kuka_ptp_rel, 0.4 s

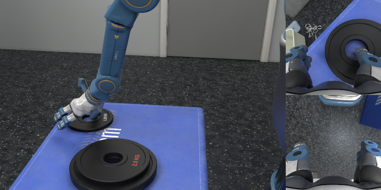R joints -9 50 5 108 -43 35 -39, 447 -56 699, 0 0 -100, 0 100 0, 115, tips 0 -72 116, 15 70 117, -15 70 117. L joints 80 80 15 62 11 -19 37, 251 732 434, 25 57 -78, 77 -61 -20, 106, tips 0 63 117, 15 -65 117, -15 -65 117. Torso joints 28. Camera -691 357 973, 89 15 -42, 17 -99 -1

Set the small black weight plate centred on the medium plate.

L: PTP_REL {A1 -1.33, A2 -2.86, A3 1.17, A4 15.82, A5 0.85, A6 -13.63, A7 1.80}
L: GRIP(114.4)
L: SET_thumb({thumb_x 0.0, thumb_y 2.5, thumb_z -1.4})
